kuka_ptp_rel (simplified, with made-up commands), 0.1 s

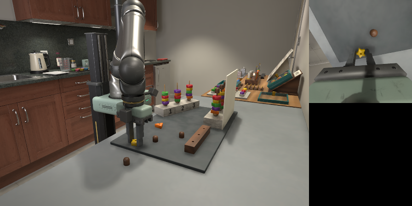R joints 36 43 -18 89 16 51 -139, 428 -430 24, 0 0 -100, 99 -17 0, 28. Torso joints 501. Base. Camera 761 -892 314, -47 84 -28, 87 49 -2

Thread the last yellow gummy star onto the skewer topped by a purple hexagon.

PTP_REL {A1 -0.94, A2 -1.85, A3 -0.35, A4 1.38, A5 -0.38, A6 0.40, A7 1.11}
GRIP(25.8)
